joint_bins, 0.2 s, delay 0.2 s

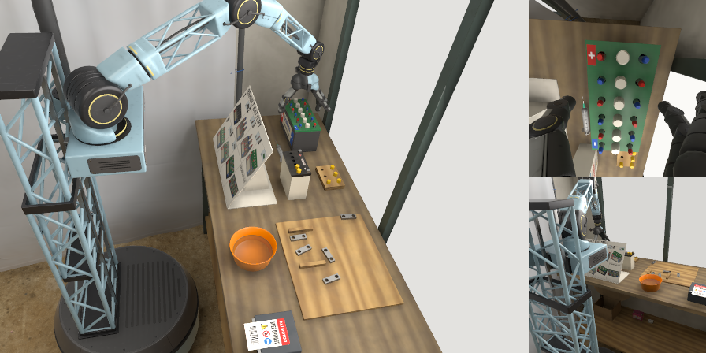R joints -26 65 5 64 -5 52 31, 812 406 141, -1 0 -100, 100 1 -1, 144, tips 0 -86 176, 30 124 157, 0 82 178, -30 120 161. Torso joints 657. Base. Camera 257 -1061 1168, 20 70 -68, 98 -21 8

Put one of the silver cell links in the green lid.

139 118 133 146 123 121 103 195 128 130 128 128 128 128 128 122 128 128 128 128 128 128 128 128
